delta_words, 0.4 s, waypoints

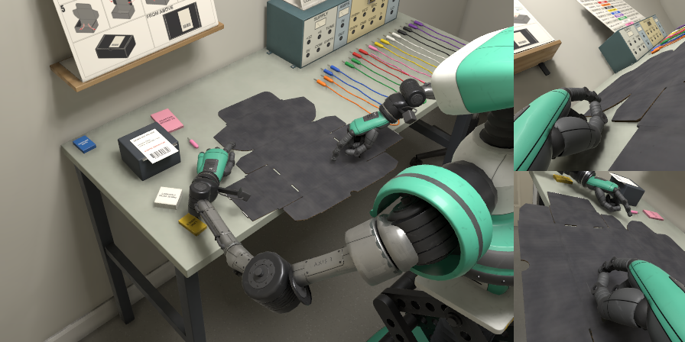R 266 1002 1117, -10 96 -24, -99 -9 8, 0, tips 33 78 94, 28 110 121, 5 40 64, -10 37 59, -22 37 55. L -83 1021 1104, 16 77 62, -6 63 -77, 0, tips 33 -78 95, 29 -109 122, 5 -40 64, -10 -38 59, -22 -37 55. Base. Camera 1862, 0 68 73, 100 0 0

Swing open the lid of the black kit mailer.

R right 6 down 27 away 2 tipaway 0t500500500i500500501m500500500r500500500l500500500 L right 0t500500500i500501500m500500500r500500500l500500500
